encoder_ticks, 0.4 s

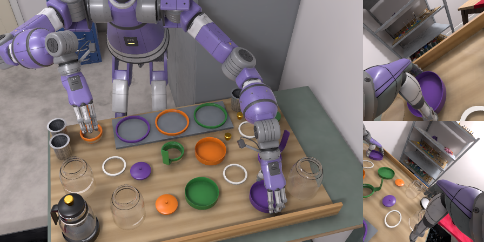R joints 114 36 -63 108 68 -87 41, 540 -60 276, 0 0 -100, 91 42 1, 96, tips 15 -12 123, 21 106 124, 4 106 125, -13 107 122. L joints 85 49 -47 47 59 -48 8, 658 499 36, 4 1 -100, -96 -26 -4, 96, tips 15 16 121, 21 -106 124, 4 -106 125, -12 -102 121. Torso joints 399. Base. Camera 1328 247 1125, -67 -2 -74, -3 100 0
3344,2462,1328,3273,2818,1063,2519,96,15,-12,123,21,106,124,4,106,125,-13,107,122,3018,2604,1509,2585,2715,1502,2141,96,15,16,121,21,-106,124,4,-106,125,-12,-102,121,399,0,0,2048

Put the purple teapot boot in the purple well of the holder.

3344,2463,1329,3274,2818,1062,2520,96,15,-12,123,21,106,124,4,106,125,-13,107,122,3030,2627,1515,2632,2716,1463,2148,91,14,-7,126,20,-93,128,4,-100,126,-12,-98,122,399,0,0,2048
